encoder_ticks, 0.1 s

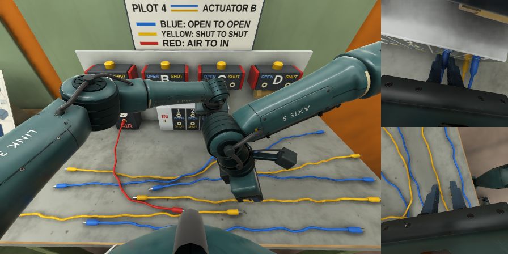R joints 111 21 -115 128 -76 94 14, 289 -156 125, -5 -50 -87, -100 9 0, 23. L joints 91 -6 -105 58 -111 67 -108, 614 -70 91, 51 2 -86, 0 -100 -2, 13. Torso joints 357. Base. Head 0 42. Camera 113 0 491, 74 0 -67, 0 -100 0
3316,2289,737,3499,1186,3114,2210,23,3083,1984,853,2713,783,2807,817,13,357,0,0,2048,2048,2526

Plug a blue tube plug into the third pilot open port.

3316,2289,737,3499,1186,3114,2209,23,3083,1981,854,2708,785,2808,814,23,357,0,0,2048,2049,2526
